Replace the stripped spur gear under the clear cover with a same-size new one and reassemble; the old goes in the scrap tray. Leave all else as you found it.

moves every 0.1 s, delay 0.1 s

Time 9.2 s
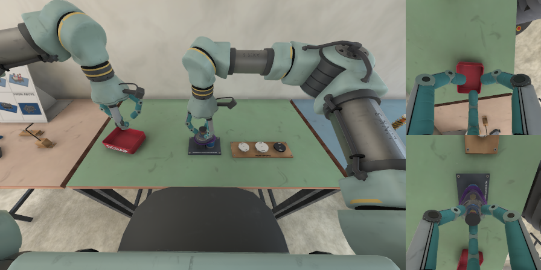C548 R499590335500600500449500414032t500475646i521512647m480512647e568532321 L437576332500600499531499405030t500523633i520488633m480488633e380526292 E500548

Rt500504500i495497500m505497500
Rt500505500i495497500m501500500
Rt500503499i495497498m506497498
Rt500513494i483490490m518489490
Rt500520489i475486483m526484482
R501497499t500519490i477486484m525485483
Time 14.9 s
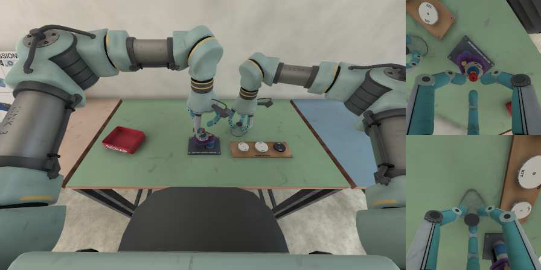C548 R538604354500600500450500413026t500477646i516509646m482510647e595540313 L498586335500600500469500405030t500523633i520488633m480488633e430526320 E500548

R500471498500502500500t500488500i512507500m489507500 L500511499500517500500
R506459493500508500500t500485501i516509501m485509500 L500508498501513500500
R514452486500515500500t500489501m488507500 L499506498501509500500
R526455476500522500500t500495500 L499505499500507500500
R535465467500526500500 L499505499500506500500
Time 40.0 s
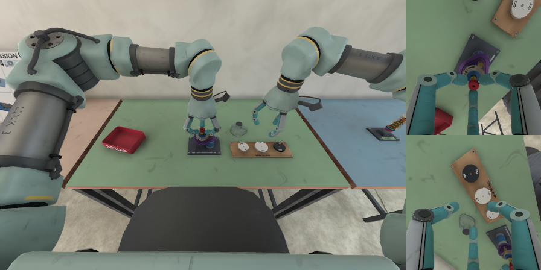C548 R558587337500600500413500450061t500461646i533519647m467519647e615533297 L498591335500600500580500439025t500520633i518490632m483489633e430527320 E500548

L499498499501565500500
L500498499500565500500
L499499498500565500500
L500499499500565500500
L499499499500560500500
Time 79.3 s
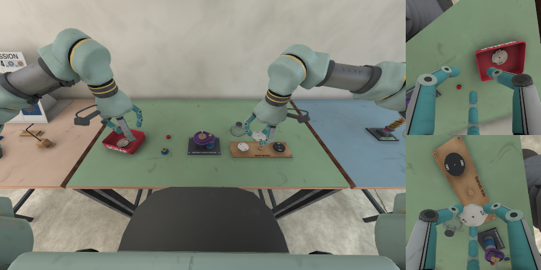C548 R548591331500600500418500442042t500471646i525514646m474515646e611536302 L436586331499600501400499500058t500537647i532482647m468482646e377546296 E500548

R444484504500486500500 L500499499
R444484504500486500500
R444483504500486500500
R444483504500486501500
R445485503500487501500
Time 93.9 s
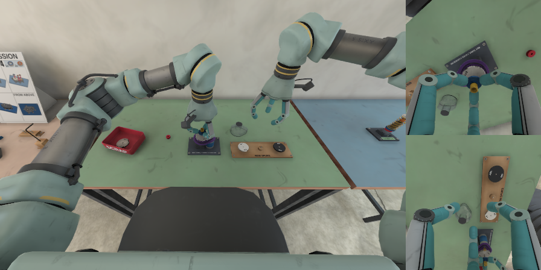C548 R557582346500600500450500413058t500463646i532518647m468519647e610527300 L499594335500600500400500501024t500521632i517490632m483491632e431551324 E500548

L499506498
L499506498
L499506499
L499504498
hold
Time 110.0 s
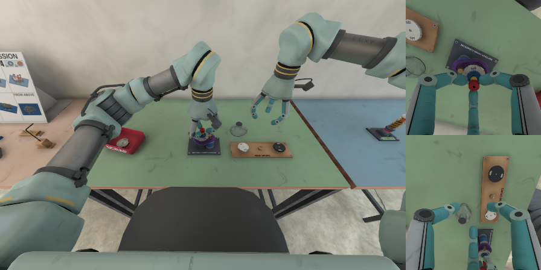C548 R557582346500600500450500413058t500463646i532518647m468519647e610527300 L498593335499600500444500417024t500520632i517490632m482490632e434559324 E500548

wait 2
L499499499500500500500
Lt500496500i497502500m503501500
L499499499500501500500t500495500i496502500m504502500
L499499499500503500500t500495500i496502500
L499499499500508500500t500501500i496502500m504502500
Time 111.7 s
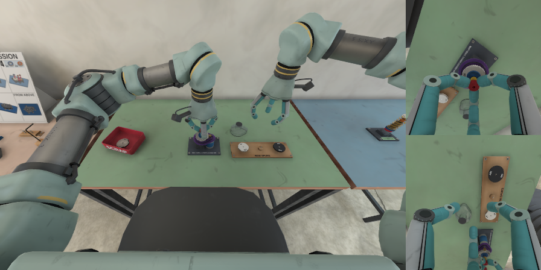C548 R557582346500600500450500413058t500463646i532518647m468519647e610527300 L498593335500600500414500551013t500516632i512492632m488494631e431548324 E500548

L498498499501566500500
L498498499500566499500
L498498499500566500500e498488498
L499498499500565500500
L499498499501565500500
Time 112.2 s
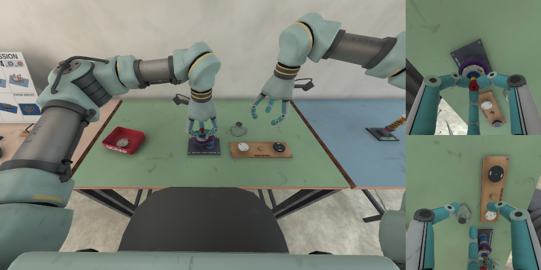C548 R557582346500600500450500413058t500463646i532518647m468519647e610527300 L498593335500600500501500600013t500516632i511492632m487494631e429540323 E500548

L499498499500565499500
L499498499500566499500
L499498500500566500500m510503494
L499498500501566500500
L499498499501566500500
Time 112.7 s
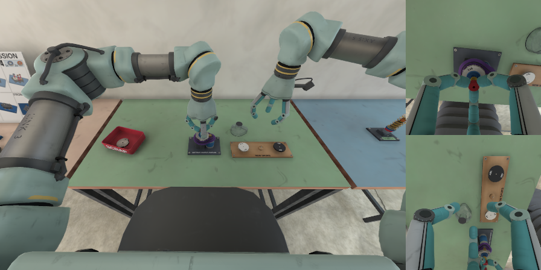C548 R557582346500600500450500413058t500463646i532518647m468519647e610527300 L498592335500600499587501550013t500516632i512492632m488494631e429534322 E500548

L499498499500566499500e502494499
L500498499500565500500
L500498499500565500500
L500498499501566500500
L500498499500566499500
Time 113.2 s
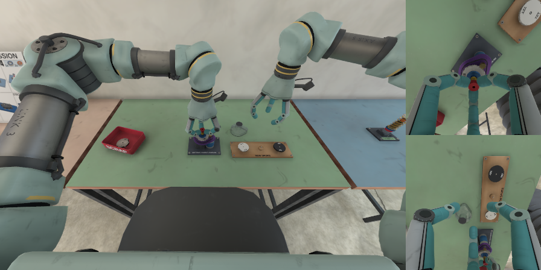C548 R557582346500600500450500413058t500463646i532518647m468519647e610527299 L498593335499600500587500451013t500516631i512492632m488493632e430529321 E500548

L500499499500566500500
L500498499500566500500
L500498498500566500500
L500498498500565500500
L500499498500565500500
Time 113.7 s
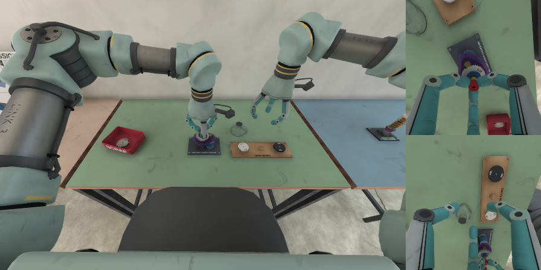C548 R557582346500600500450500413058t500463646i532518647m468519647e610527299 L498593335499600500501500400013t500516631i512492632m488493632e430524320 E500548

L500498498500562500500
L500498498500544500500
L500498498500522500500
hold
hold
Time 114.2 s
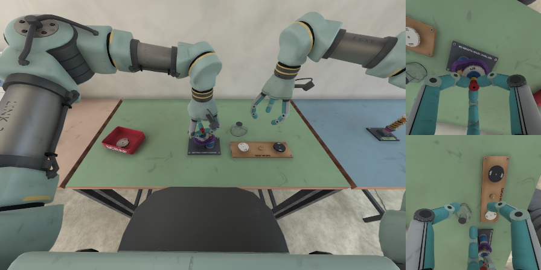C548 R557582346500600500450500413058t500463646i532518647m468519647e610527299 L498593335499600500436500423013t500516631i512492632m488493632e431522319 E500548

hold
Lt500496498i494503496m506502497
L499498498500497500500t500499500i499500500m501500500
L499498498500491500500t500501500i501500500m499499500
L499499498500481500500t500503500i502499500m498499500
L499499499500464500500t500504499i503499499m497499499
L499499499500448500500m498499499e499509503
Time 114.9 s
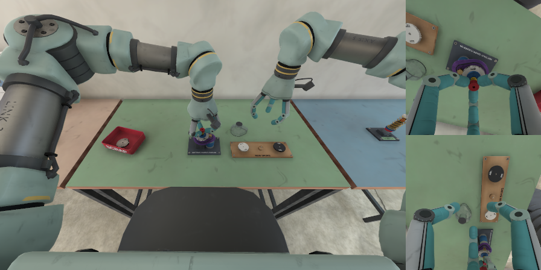C548 R557582346500600500450500413058t500463646i532518647m468519647e610527300 L498592335499600500444500417017t500517632i513491633m486492633e431522319 E500548

L498499499500438500500t500501500i502499500
L498499499500435500500i502499500m499499500
L498499499500434500500
L499499499500434500500t500500501i502499501m499499501
L499499499500434500500t500501501e499514504
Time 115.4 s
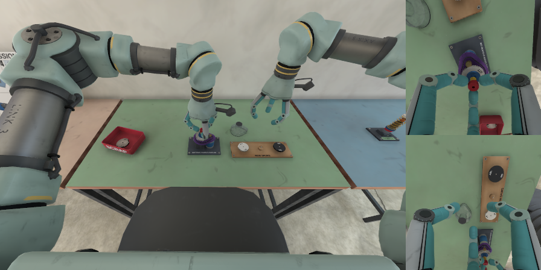C548 R557582346500600500450500413058t500463646i532518647m468519647e610527300 L498592335499600500532500405022t500520632i516490632m483491632e430525320 E500548

L499499499500434500500
L499499499500434500500i501500500
L499499498500435500500
L499499498500435500500
L499499498500435500500
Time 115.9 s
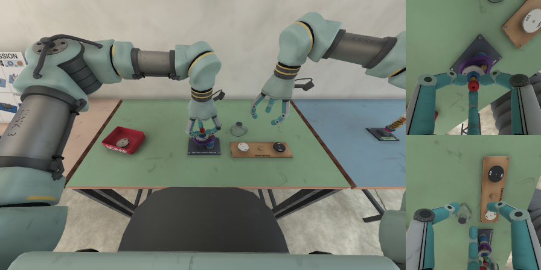C548 R557582346500600500450500413058t500463646i532518647m468519647e610527300 L498593335500600499598500480025t500521633i518489633m483490633e429530321 E500548

L499499499500434500500
L499498499500434500500
L499499499500434500500
L499499499500435500500
L499499499500435500500e500517503
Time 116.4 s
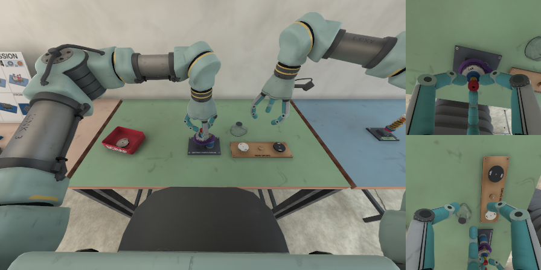C548 R557582346500600500450500413058t500463646i532518647m468519647e610527300 L498592335500600500566500575025t500521633i518489633m483490633e429535322 E500548

L499499498500434500500
L499499498500434500500
L500499499500434500500
L500498499500435500500
L500498499500435500500
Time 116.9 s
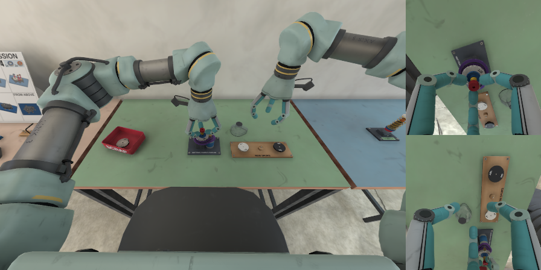C548 R557582346500600500450500413058t500463646i532518647m468519647e610527300 L498593335500600500469500595025t500521633i518489633m483490633e429541323 E500548

L499499499500435500500
L499499499500434499500e504520502
L499499499500434499500
L499499499499434500500
L499499500499435500500
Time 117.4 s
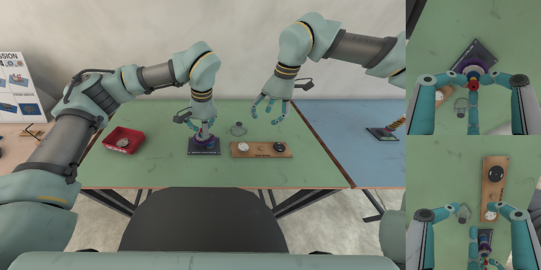C548 R557582346500600500450500413058t500463646i532518647m468519647e610527300 L498592335500600501402500521025t500521633i518489633m483490633e430549324 E500548

L499499500500436500500
L499499499500441500500
L499499499500446500500e506520500
L499499499500458500500
L499499499500475500500
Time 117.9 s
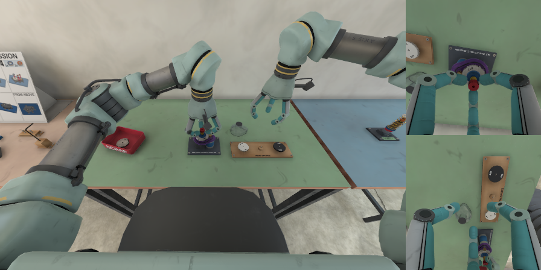C548 R557582346500600500450500413058t500463646i532518647m468519647e610527300 L498592335499600500428500431025t500521633i518489633m483490633e433556325 E500548

hold
hold
hold
L499499499500502500500t500495500i496503500m504502500
L499499499500503500500
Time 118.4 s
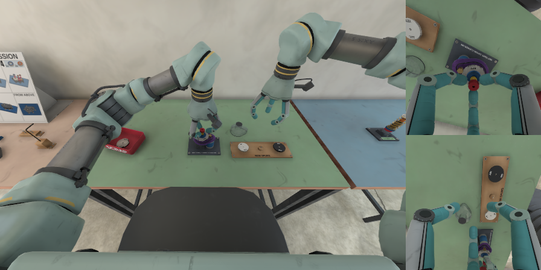C548 R557582346500600500450500413058t500463646i532518647m468519647e610527300 L498593335499600500445500417025t500520633i518489633m483490633e434560324 E500548

L499499499500509500500t500495500i496503500m504503500
L499499499501517500500t500501500i496502500m504503500
L499499499501534500500i498501500m504503500
L499499499500551500500t500498498i497502498m503501498
L499499498500562500500t500494496i494504495m506502495
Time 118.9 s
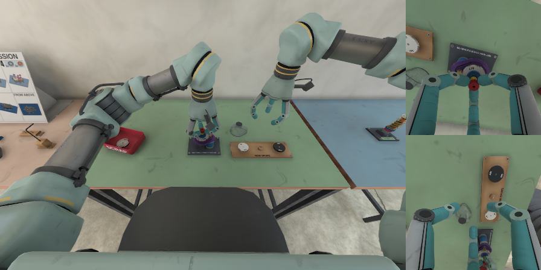C548 R557582346500600500450500413058t500463646i532518647m468519647e610527300 L498593335499600501423500437016t500518633i513492633m487494634e434558325 E500548

L499499498500565500500t500491495i491506492m509504492
L499498498500565499500i490507493m510505493
L499498498500565500500
L499498498500565500500
L499498498501566500500
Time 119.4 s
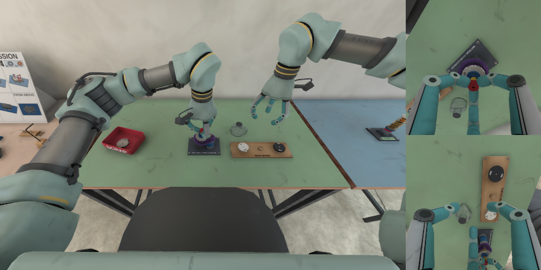C548 R557582346500600500450500413058t500463646i532518647m468519647e610527299 L498593335500600500406500534013t500515632i512492632m488493632e431550324 E500548

L498498499501566499500
L498498499500566499500
L498498499500565500500
L499498499501565500500e499486498
L499498499501565500500
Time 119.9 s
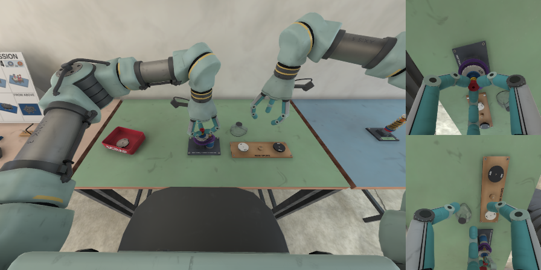C548 R557582346500600500450500413058t500463646i532518647m468519647e610527300 L498593335500600500482500598013t500515632i512493632m488494632e429542323 E500548

L498498499501566500500
L498498499500566500500
L499498499500566500500e500490498
L499498499500565500500
L499498499500565500500i492507493m510504493
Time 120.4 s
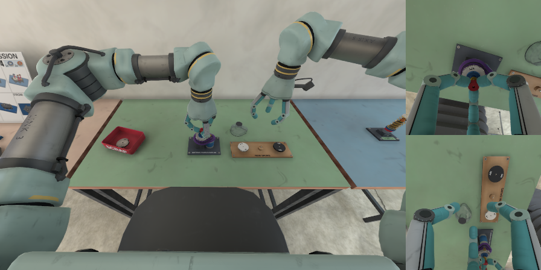C548 R557582346500600500450500413058t500463646i532518647m468519647e610527300 L498593335500600499576500565013t500515632i512493632m488494632e429535322 E500548

L499498499500566499500
L499498499500566499500
L499498499501566499500
L499498499501566500500
L500498499501566500500
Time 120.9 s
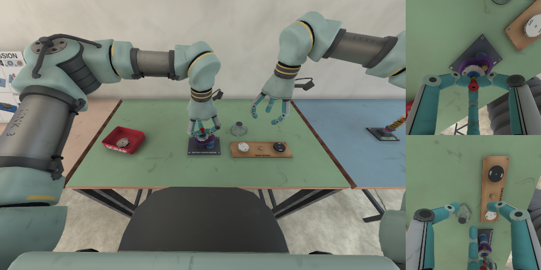C548 R557581346500600500450500413058t500463646i532518647m468519647e610527300 L498593335500600500595500467013t500515632i513493632m488493632e429529321 E500548

L500498499500565500500
L500498499500565500500
L500498499500566500500e502495499
L500498499500566500500
L500498499500566500500
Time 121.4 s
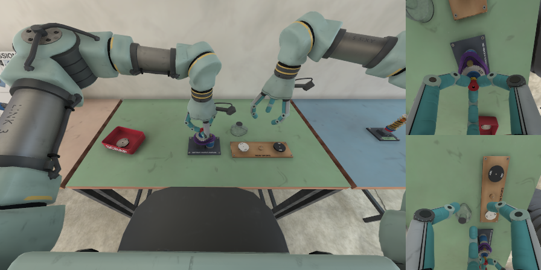C548 R557582346500600500450500413058t500463646i532518647m468519647e610527299 L498593335499600500520500402013t500515632i513493632m488493632e430525320 E500548

L500498498500565500500
L500498498501561500500
L500498498500542500500
L500498498500520500500
hold
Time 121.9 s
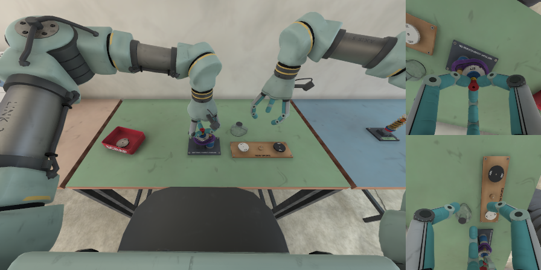C548 R557582346500600500450500413058t500463646i532518647m468519647e610527299 L498593335499600500437500422013t500515632i513493632m488493632e431522319 E500548

Lt500494497i491506493m509506493
hold
Lt500495498i493505495m507504495
Lt500498499i498502499m503501499
L499498498500497500500t500501499i501500500m500499500
L499499498500491500500t500502500i502499500m499499500
L499499498500481500500t500503499i503498499m498498499
L499499498500464500500t500503499m498498499
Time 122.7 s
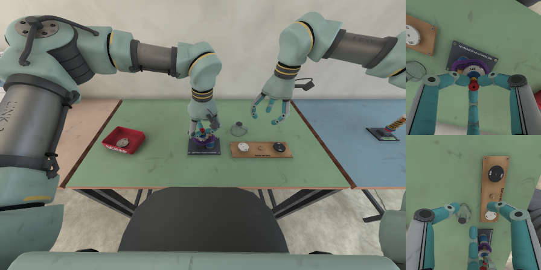C548 R557582346500600500450500413058t500463646i532518647m468519647e610527299 L498593335499600500441500419017t500517632i514492632m486492633e431522319 E500548

L499499499500448500500t500502500i502499500m498499499
L498499499500438500500
L498499499500435500500e498513504
L498499499500434500500i501499500m499499500
L499499499500434500500i501499501m498499501
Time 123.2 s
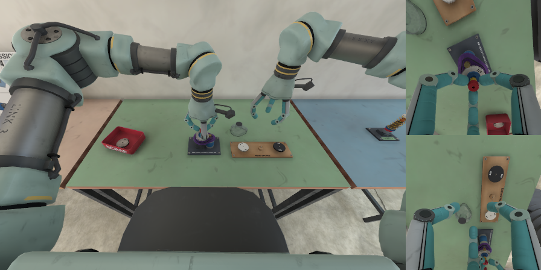C548 R557582346500600500450500413058t500463646i532518647m468519647e610527300 L498593335499600499522500402022t500520632i516491632m484491632e430524320 E500548

L499499499500434500500
L499498499500435500500
L499499498500435500500
L499499499500435500500t500501500
L499499499500434500500
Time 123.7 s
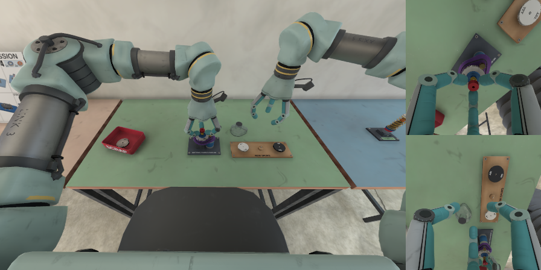C548 R557582346500600500450500413058t500463646i532518647m468519647e610527300 L498593335500600499595500470024t500520632i517490633m482490632e429529321 E500548

L499499499500434500500
L499499498500434500500
L499498498500434500500e499515503
L499499498500434500500
L499499499500435500500
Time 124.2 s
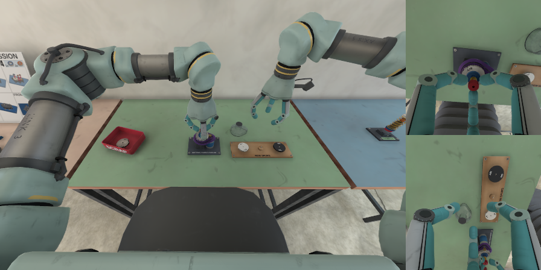C548 R557582346500600500450500413058t500463646i532518647m468519647e610527300 L498593335500600500574500567025t500521632i517490633m482490632e429534322 E500548

L499499499500435500500
L499498499500435500500
L499499499500434500500
L500499499500434500500e504518503
L500499499500434500500
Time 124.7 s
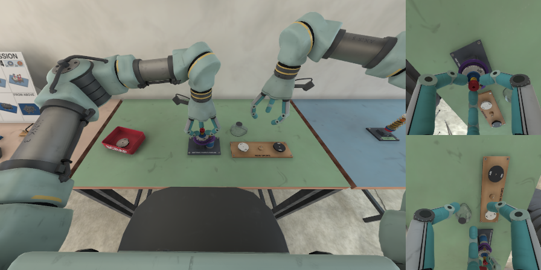C548 R557582346500600500450500413058t500463646i532518647m468519647e610527300 L498593335500600500479500598025t500521632i517490633m482490632e429540323 E500548

L500499499499434500500
L499499499499435500500
L499499499500435500500
L499499499500435500500
L499499499500434500500
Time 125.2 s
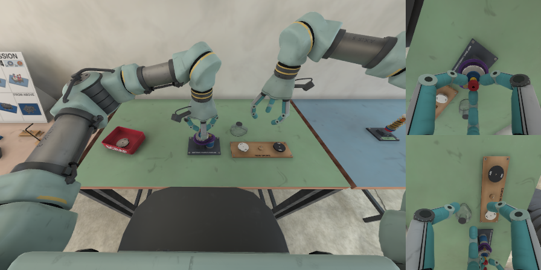C548 R557582346500600500450500413058t500463646i532518647m468519647e610527300 L498593335500600500405500531025t500521632i517490633m482490632e430547324 E500548

L499499500500434500500
Re498501502 L499499500500435500500e506520501
L499499499500441500500
L499499499500447500500
L499498499500458500500
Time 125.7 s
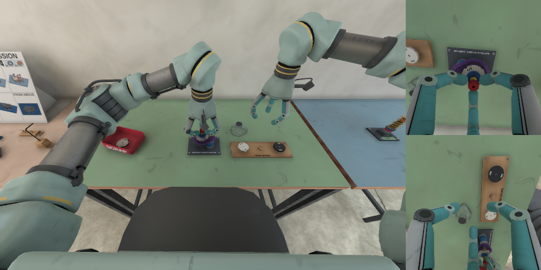C548 R557582346500600500450500413058t500463646i532518647m468519647e610527300 L498593335499600500422500437025t500521632i517490633m482490632e433555325 E500548

L499498499500475500500
hold
hold
hold
L499499499500502500500t500495500i495502500m504503500
L499499499500503499500
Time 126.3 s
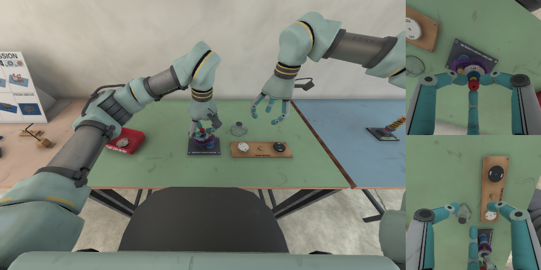C548 R557582346500600500450500413058t500463646i532518647m468519647e610527300 L498593335499600500445499417025t500521632i517490633m482490632e434559325 E500548

L499499499500509499500i495502500m504503500
L499499499501517500500t500501500i495503500m504502500
L499499499501534500500i500500499m504502500
L499499499501551500500t500499499i497502497m503501498
L498499498500562500500t500494497i492505493m508504494
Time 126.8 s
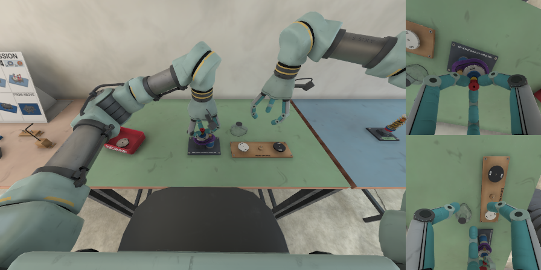C548 R557582346500600500450500413058t500463646i532518647m468519647e610527300 L498593335499600500428500431016t500518632i513492634m487493633e434558325 E500548

L498499498500565500500t500490495i487508491m512506491
L499499498500565500500t500490494i486509489m513507490
L499498498500565500500
L498498498501566500500t500492495i487509490
L498498499501566500500
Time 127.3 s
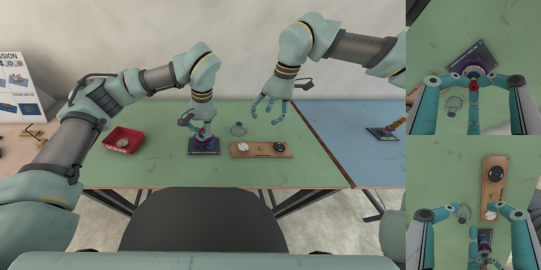C548 R557582346500600500450500413058t500463646i532518647m468519647e610527300 L498593335500600500403500524013t500515631i511492632m488494632e431550324 E500548

L498498499500566500500
L498498499500565500500
L498498499500565500500
L498498499501565499500e497488498
L499498499500566499500
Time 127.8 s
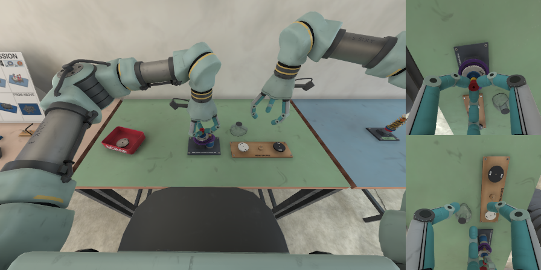C548 R557582346500600500450500413058t500463646i532518647m468519647e610527300 L498593335500600500472500596012t500515631i511492632m488494632e429541323 E500548

L499498499500566500500i488509491m514505491
L499498499501565500500
L499498499501565500500
L499498499500566499500
L499498500500566500500
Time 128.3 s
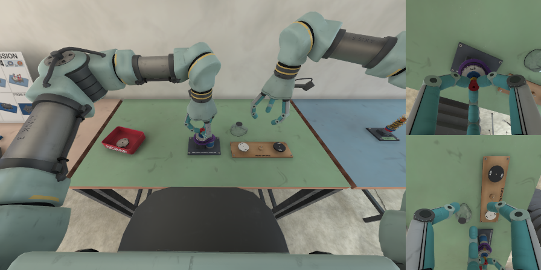C548 R557582346500600500450500413058t500463646i532518647m468519647e610527300 L498593335500600500568500573012t500515631i512492632m488493632e429535322 E500548

L499498500500566500500e502493499
L499498499501565500500
L499499499500566499500
L500499499500566499500
L500498499500566500500
